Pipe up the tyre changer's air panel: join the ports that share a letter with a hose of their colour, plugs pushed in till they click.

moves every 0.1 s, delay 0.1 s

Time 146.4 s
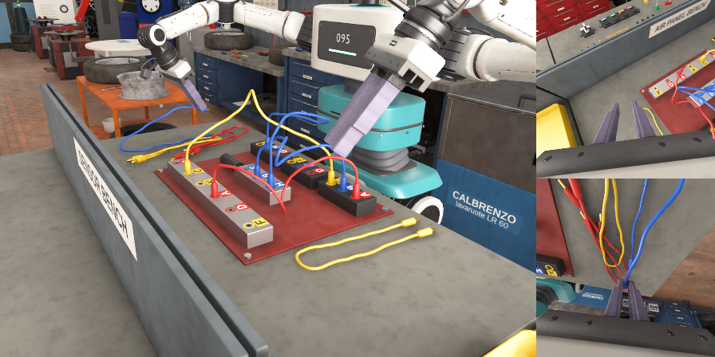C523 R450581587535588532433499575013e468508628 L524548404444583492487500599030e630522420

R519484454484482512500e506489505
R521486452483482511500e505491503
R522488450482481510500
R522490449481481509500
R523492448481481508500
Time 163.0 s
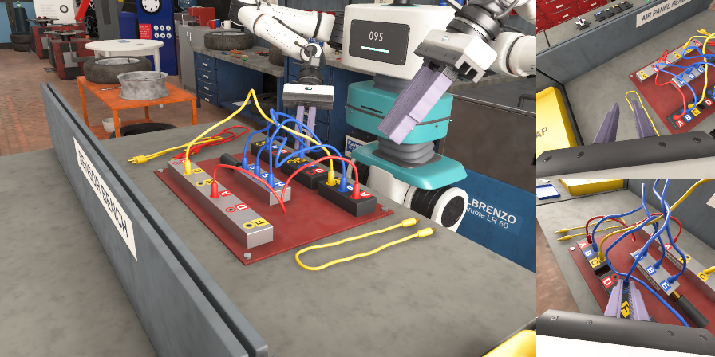C523 R522589510487575436402499519013e482510604 L548548418444583492487500599030e653523435

hold
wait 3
R499499499
hold
hold
hold
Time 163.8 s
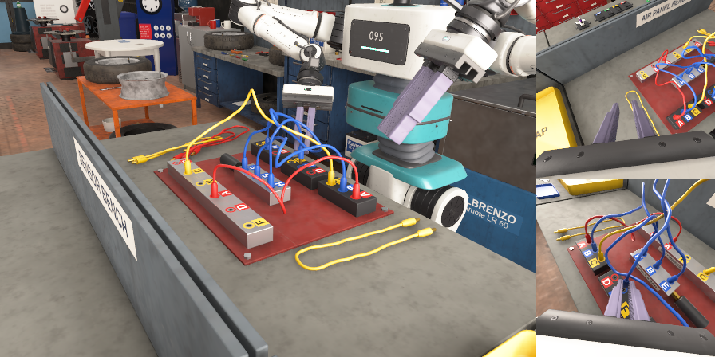C523 R521589510487575436402499519013e482510604 L548548418444583492487500599030e653523435

hold
R501502500
R501505501499500499500
R501508501
R500509500
R500510500
R500512500
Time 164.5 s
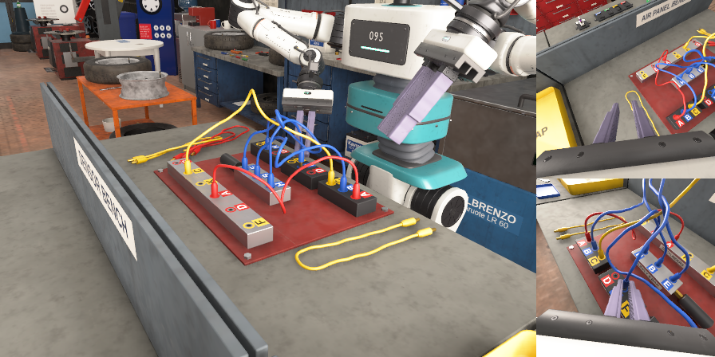C523 R522593510488575435402500519013e482514604 L548548418444583492487500599030e653523435

R500515502502500499500
R501520504505501498500
R501521505506501498500
R501524506507500497500e502501489
R501523505507500497500e501500490
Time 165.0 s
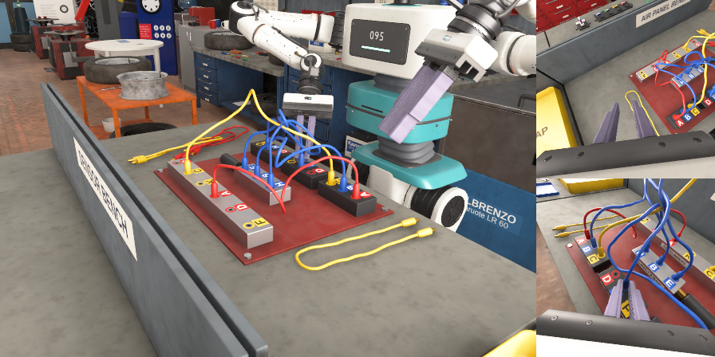C523 R522595510487574434402500519013e481517604 L548548419444582492487500599030e653522435

R501520505
R500509503504501498500
R500499501501501499500
R500497500501500500500
hold
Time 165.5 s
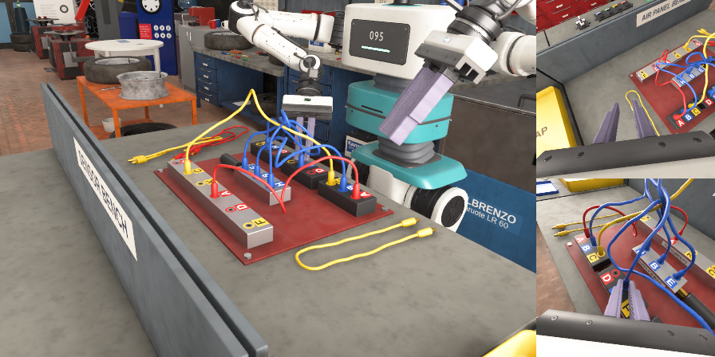C523 R522596510488575435402501519013e481517604 L548549418444583493487500599030e653523435

hold
hold
R500505502502500500500
R500513504503501499500
R500517505505501498500
R499520505
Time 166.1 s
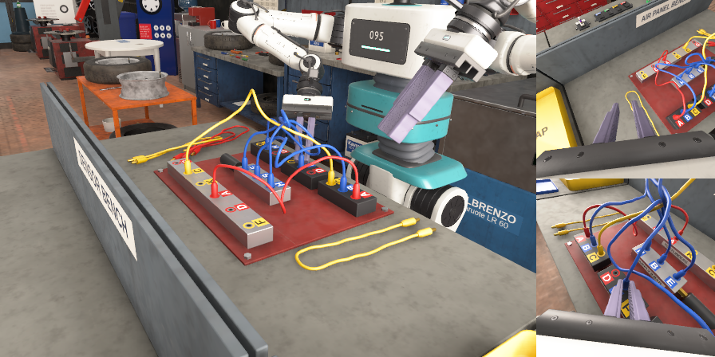C523 R522596510487575435402500519013e481517603 L548548419444582492487500599030e653522435

hold
R500520504
R500516502
R501513502505501499500
R502515503
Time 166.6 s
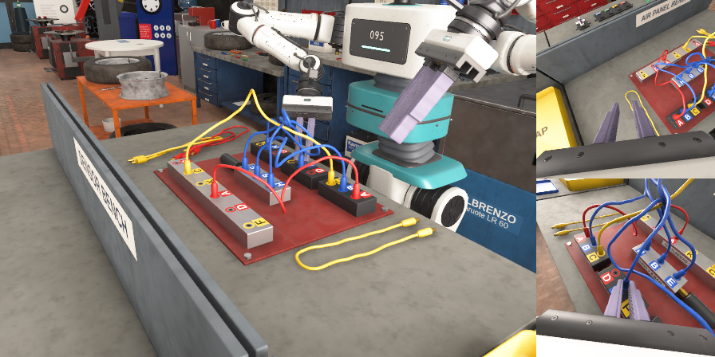C523 R522596510488575435402500519013e481517603 L548548419444583492487500599030e653522435

R502518505505500498500e501501492
R501519506e501499494
R500517506e501501496
R500508503504500499500
R499498500501500500500
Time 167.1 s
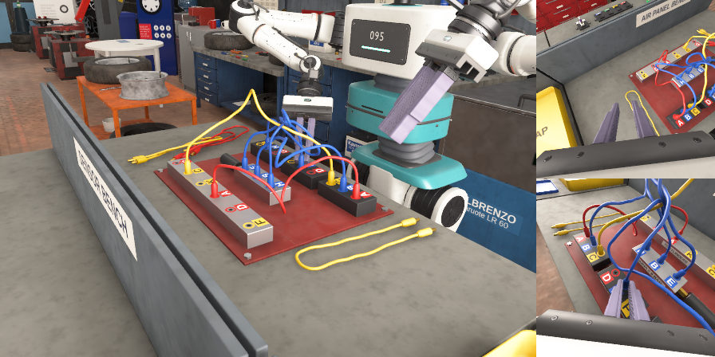C523 R522596510488575435402500519013e481517603 L548548418444582492487500599030e653523435

R499495499500500500500
hold
hold
hold
R499495499499500501512
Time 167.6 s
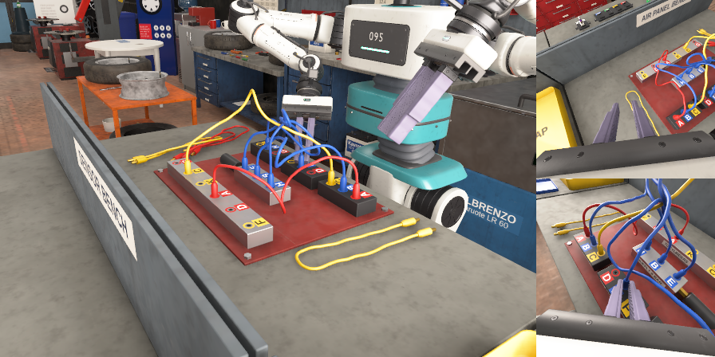C523 R522596510488576436402501519013e481516603 L548548418444583492487500599030e653523435

hold
hold
hold
R500501502
R501497505503501499500
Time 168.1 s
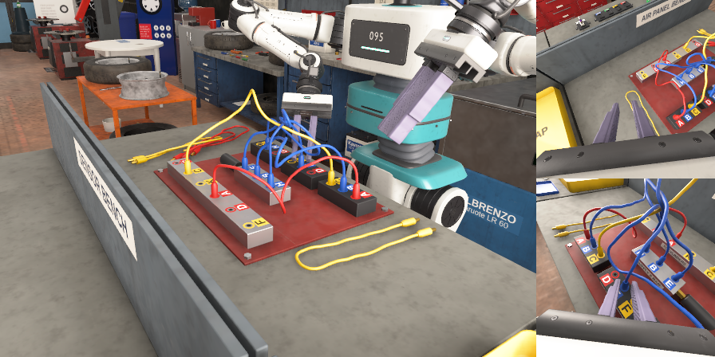C523 R521595510487575435402500519025e482515603 L548548418444583492487500599030e653523435

R502490509506501498505
R504479516508499498500
R504468522510499498500
R505457525509498499500e517451525
R506450526506497499500e520457537
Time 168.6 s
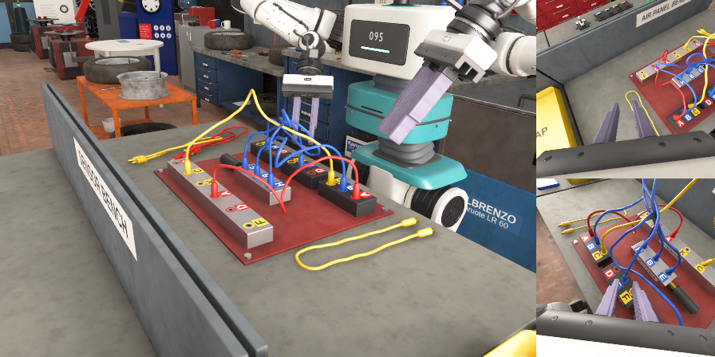C523 R523581519490584446402500518030e487497611 L548548418444583492487500599030e653523435

R507447527504496499500
R504447528503495499500
R494458531503494500500
R482473535504493500500
R469491539505492499500
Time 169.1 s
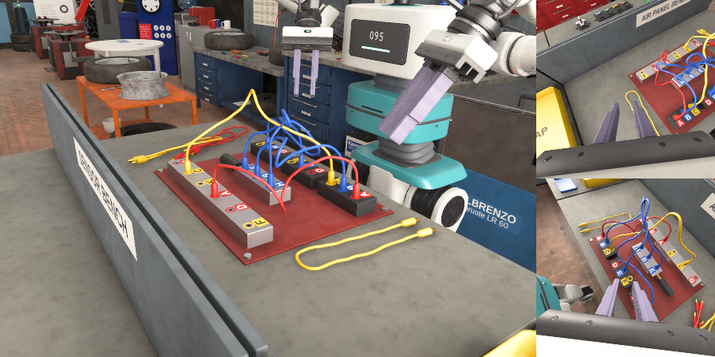C523 R521556536495587450400500508030e495493638 L548548418444583493487500599030e653523435

R459504542505491499500e510541550
R455512543505491500500e514539544
R455514544506491501500e515534535
R455516544506491501500e515530528
R454517544506491501500
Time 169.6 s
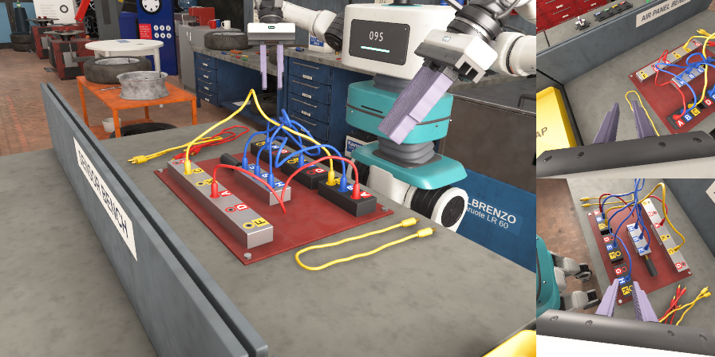C523 R499561558504590458400500491030e503513661 L548548418444583493487500599030e653523435

R454517545506491501500
R454516545506491501500
R454514544507492502500
R456512542506492502500
R463509536505493502500
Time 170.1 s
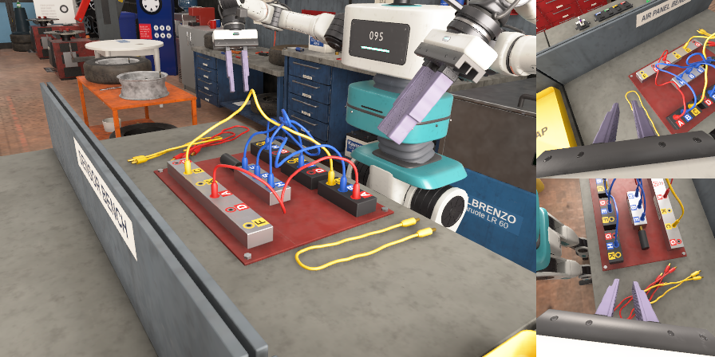C523 R475568581509594467403500474030e507520666 L548548418444583492487500599030e653522435

R470507530505494502500
R479504521
R487502512502498501500
R494502506
hold
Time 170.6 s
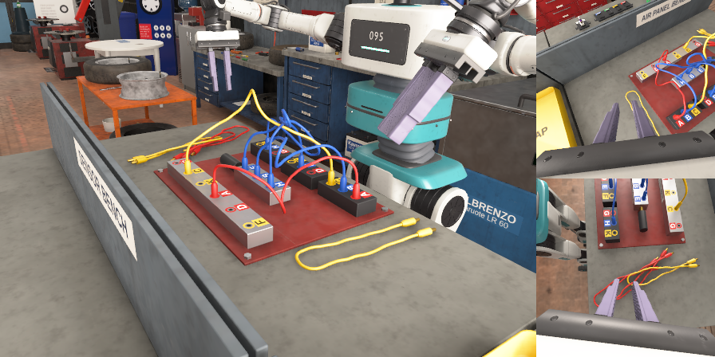C523 R465569591510595471406500467030e506521666 L548548418444583492487500599030e653522435

hold
R500500500
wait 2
B505500500
B517500500
B532500501
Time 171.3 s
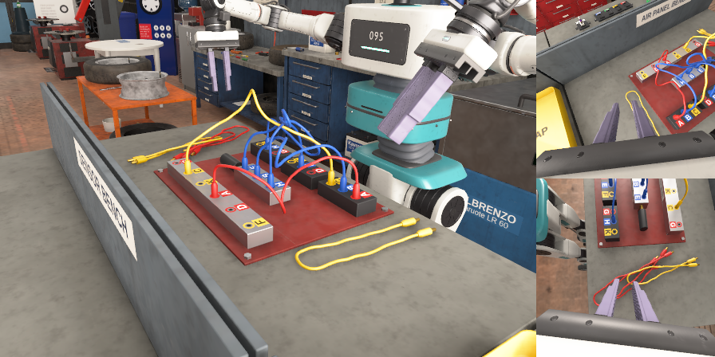C523 R464569590509595472405500467030e504521664 L547548418444582492487500599030e651522434

B544500501
B550500501
B548500501
B537500500
B521500500
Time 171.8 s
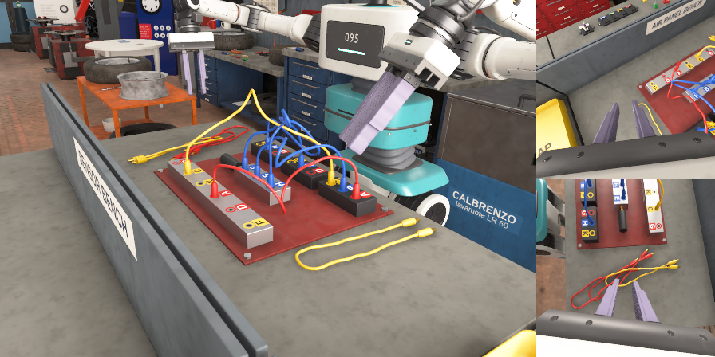C523 R445570578510595472406500467030e486521653 L528549406444583492486500599030e634522423

hold
hold
hold
hold
hold
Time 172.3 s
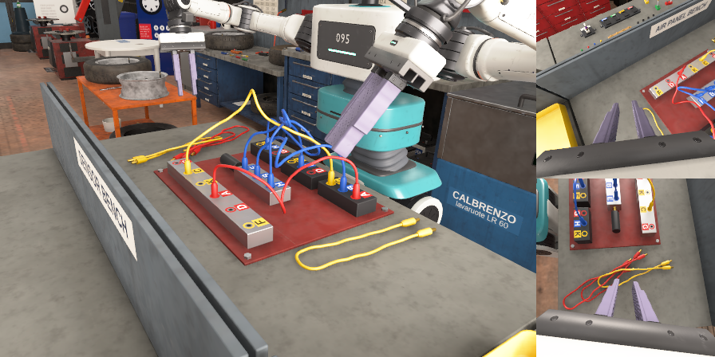C523 R441569576510595472406500467030e482521650 L524548403444583492486500599030e630522420

hold
hold
R509503512501510500496
R519507525502520500500
R525512534502526500500
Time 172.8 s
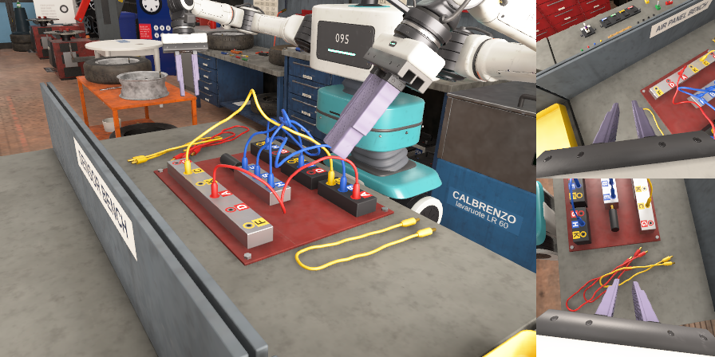C523 R445571581505596472402500482030e488525655 L524549403444583492486500599030e630522420

R526518536502529500500
R526523535502530499500
R526526535503530499500e549532517
R526528534503530499500
R525530533503530498500
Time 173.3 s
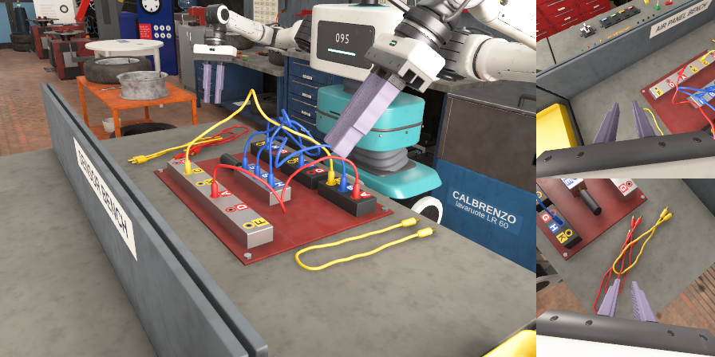C523 R459584600490597477407499538026e515542667 L524548403444583492487500599030e630522420

R524530533503529498500e550519504
R523528532502528498500e550517500
R521524527501524498500e544513497
R517519522501520498500
R512513515501513499500
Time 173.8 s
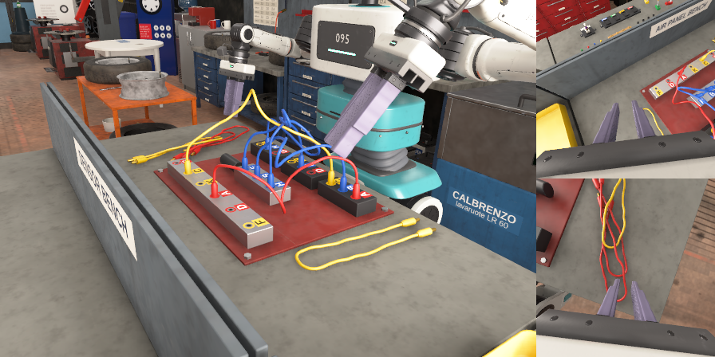C523 R470598616484598486436500577026e541550667 L524548403444583492486500599030e630523420

R507507509501507499500
R503503504501503499500
hold
hold
R499505500500500500500
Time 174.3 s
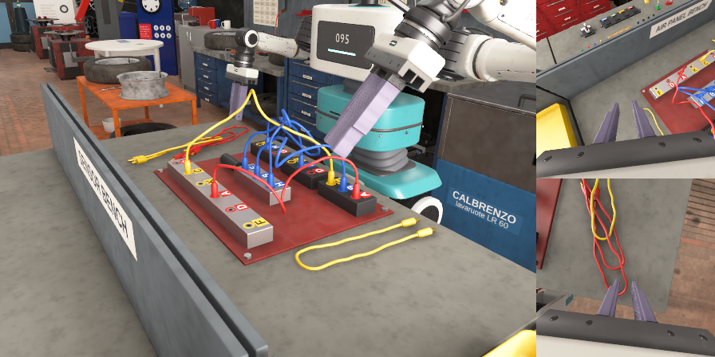C523 R472600618484598488441500581026e544550666 L524548403444583492486500599030e630523420

R499510501
R499515502
R499518502
R499515502e503493502
R499510502e502490503
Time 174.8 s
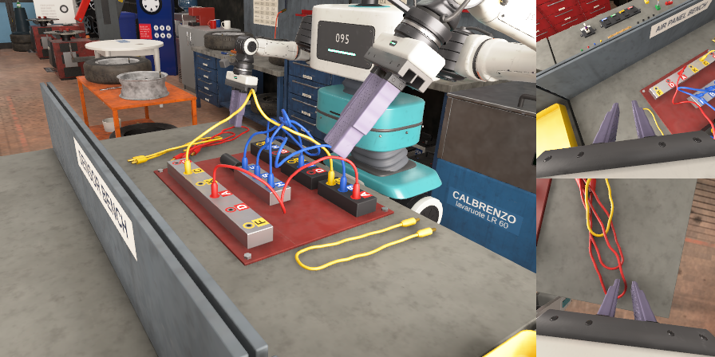C523 R472607619484598488442500581026e546549667 L524548403444583492486500599030e630523420

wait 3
R500500499500500500474
hold
R500500500
hold
hold
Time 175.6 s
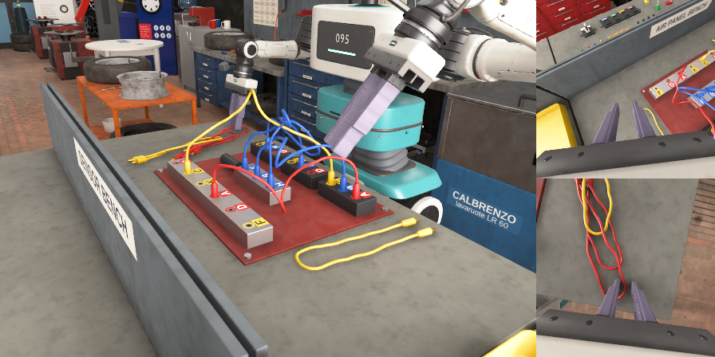C523 R472608619484598488441500581022e546547667 L524548403444583492486500599030e630523420

hold
hold
hold
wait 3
R501500501
hold
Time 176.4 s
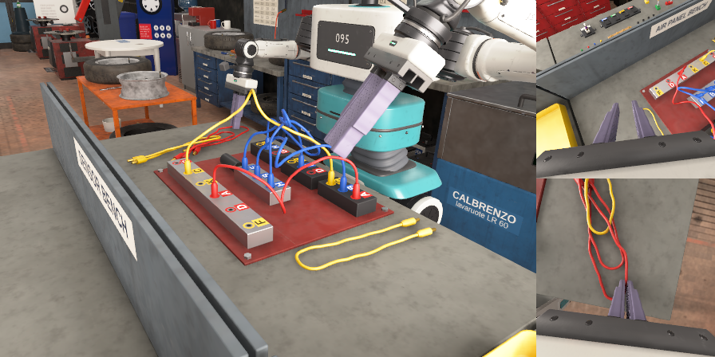C523 R472608619484598488441500581005e546547667 L524548403444583492486500599030e630523420

R500500500
hold
R500499500
R500492499
R500482498
R500466495e490498502
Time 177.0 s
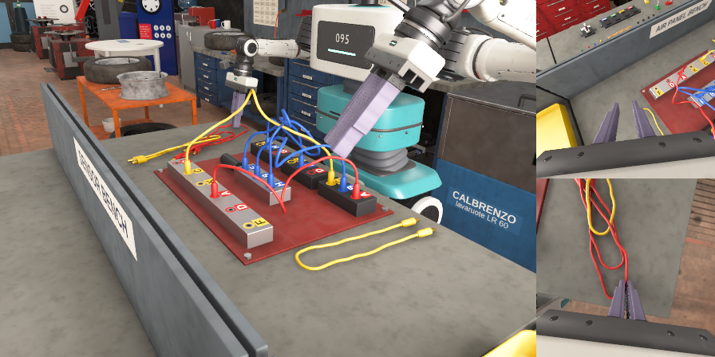C523 R472606619484598488442500581005e546547667 L524548403444583492486500599030e630523420

R500452492499499501500e486498502
R498444489498496502500e479497503
R496442485496493503500e475487504
R494442481495490505500e477476505
R492442477493487506500e475480504
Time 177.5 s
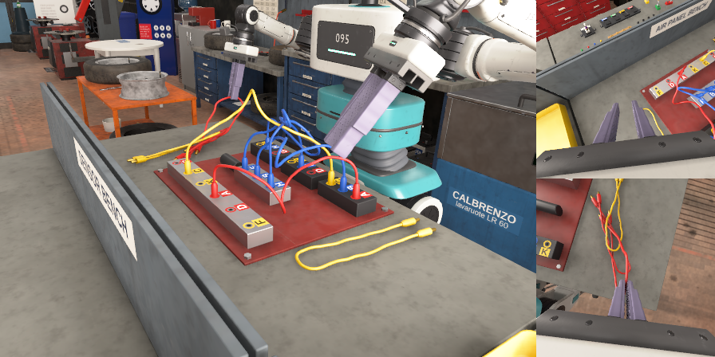C523 R470575612480596482434500575005e535541669 L524548403444583492486500599030e630522420

R492441475492486506500e470486502
R491441475491485507500e469484499
R491441476491483507500e466485497
R492441476490481506500e461487494
R492441476489479505500e458488491
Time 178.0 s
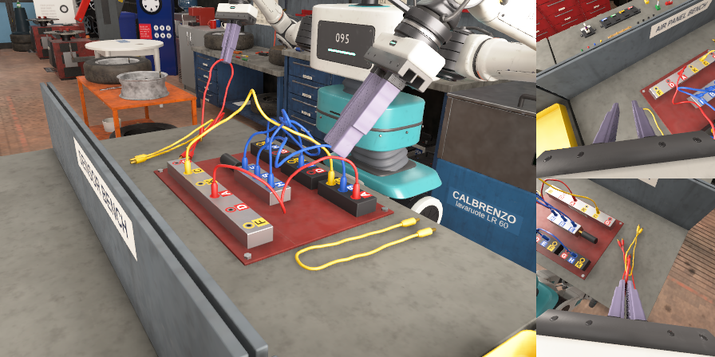C523 R466546600477590464416501555005e521534669 L524548403444583492486500599030e630522420

R492442476488477505500e458487488
R492444478488477505500e459486485
R493449480489478504500
R495462485492483503500
R497476490494489502500
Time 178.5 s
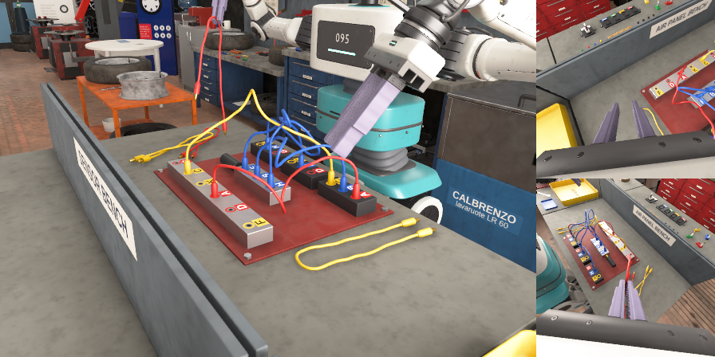C523 R462515588492578439401501514005e495525660 L524548403444583492486500599030e630522420

R499488496
R500497499499499501500
hold
hold
hold
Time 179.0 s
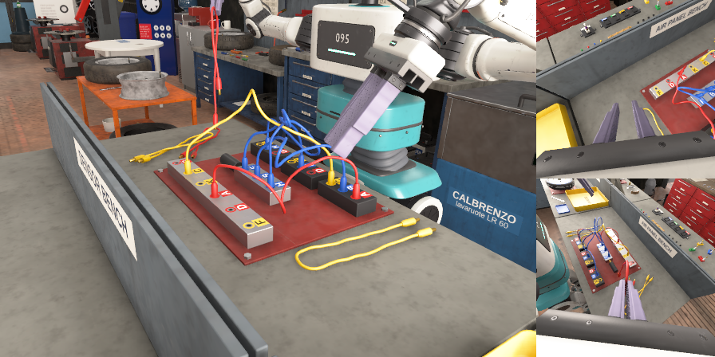C523 R462512587494577436400500509005e494524659 L524548403444583492486500599030e630522420

hold
hold
hold
hold
hold
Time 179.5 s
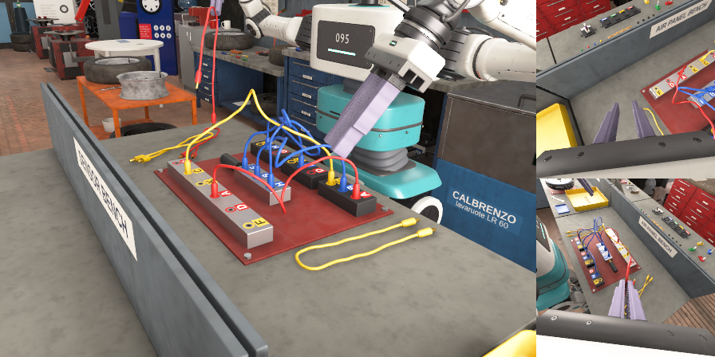C523 R462512587494577436400500509005e494524659 L524548403444583492486500599030e630522420

hold
hold
hold
hold
hold
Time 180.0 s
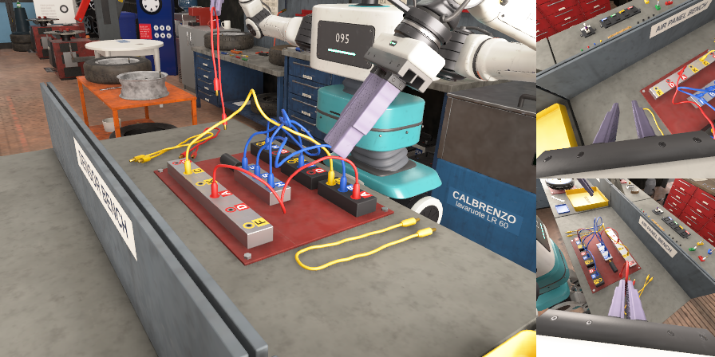C523 R462512587494577436400500509005e494524659 L524548403444583492486500599030e630522420

hold
hold
hold
hold
hold
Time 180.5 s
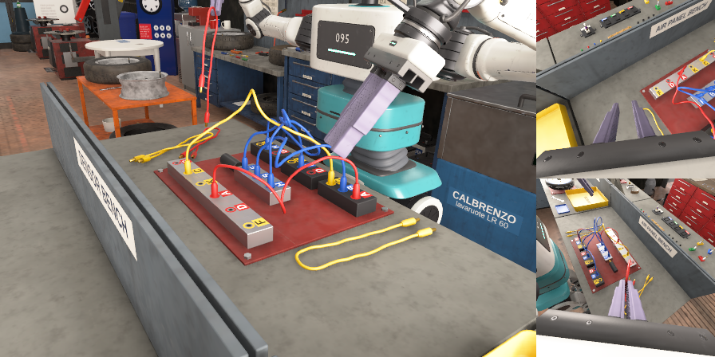C523 R462512587494577436400500509005e494524659 L524548403444583492486500599030e630522420

hold
hold
hold
hold
hold
